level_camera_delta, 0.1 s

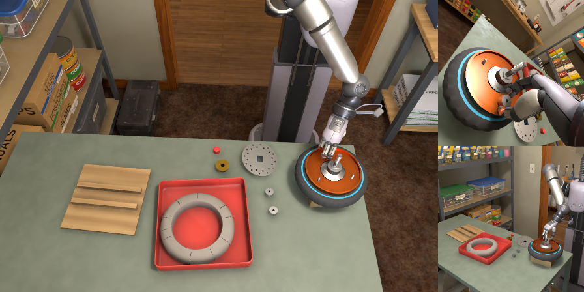R 322 863 598, 0 100 0, -54 0 -84, 27, tips 12 19 104, 20 59 105, 6 59 106, -8 34 56. Base. Camera 984, 0 81 58, 100 0 0

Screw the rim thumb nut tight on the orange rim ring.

R500500502500438500490t500505500i500495500m500494500r500500500 B500500500
